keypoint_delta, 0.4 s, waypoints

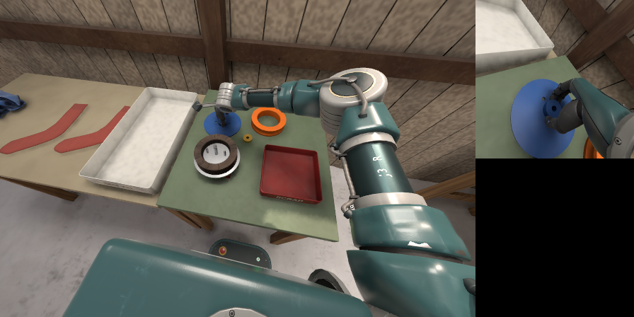R -73 519 518, -1 100 1, -26 -1 96, 35, tips 15 21 124, 24 70 125, 6 72 126, -10 43 56, -22 42 51. Base. Camera 1382, 0 85 52, 100 0 0

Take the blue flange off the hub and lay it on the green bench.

R499456502504500488501502500t500497500i500503500m500503500r500499501l500500500 B500500500
